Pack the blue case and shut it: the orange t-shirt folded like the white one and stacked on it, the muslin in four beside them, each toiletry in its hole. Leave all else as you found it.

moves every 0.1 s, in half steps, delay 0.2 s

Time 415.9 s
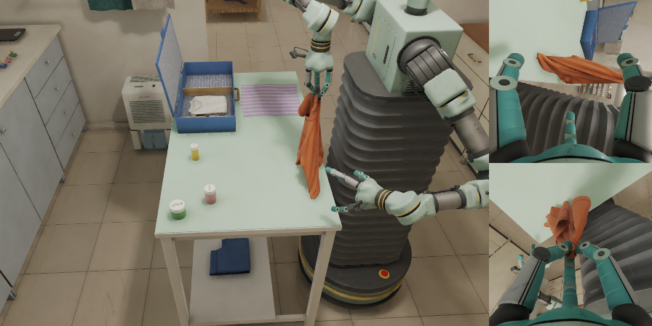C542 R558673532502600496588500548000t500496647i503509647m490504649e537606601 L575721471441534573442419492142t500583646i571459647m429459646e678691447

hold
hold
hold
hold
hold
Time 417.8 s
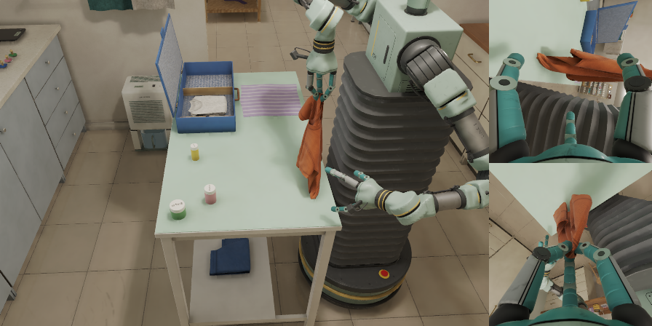C542 R556662509503600496588499548000t500496647i503509647m490504649e543601582 L575721471441534573442419492142t500583646i571459647m429459646e678691447

R506466445
R505470454
R505478473
hold
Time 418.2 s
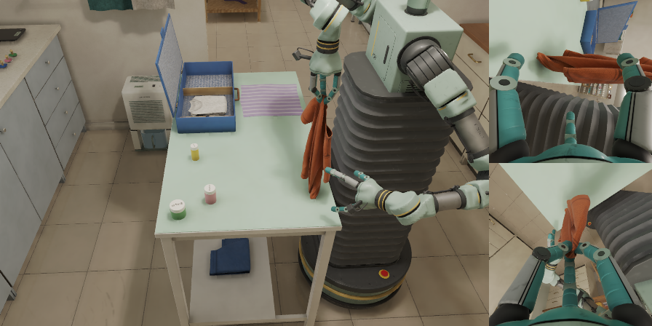C542 R556657498503600496588500548000t500496647i503509647m490504649e548598572 L575721471441534573442419492142t500583646i571459647m429459646e678691447

R504490498
hold
hold
hold
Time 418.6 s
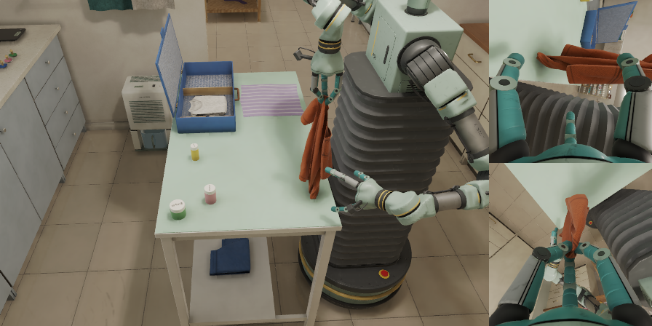C542 R556656495502600496588500548000t500496647i503509647m490504649e550597568 L575721471441534573442419492142t500583646i571459647m429459646e678691447

hold
hold
hold
hold
